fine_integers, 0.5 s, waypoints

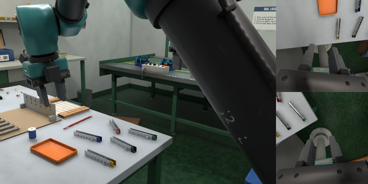R 645 -180 279, 7 -3 -100, -7 -100 2, 34. L 655 293 231, 4 -15 -99, 5 -99 15, 35. Camera 54 479 420, 76 -59 -27, -61 -79 3
64516,-18036,27924,31148,-1004,1138,3401,65533,29307,23054,29924,806,490,3491

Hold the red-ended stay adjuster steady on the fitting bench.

76005,-6647,17058,30603,-2917,3560,2601,72459,29758,20269,27026,2082,923,1391
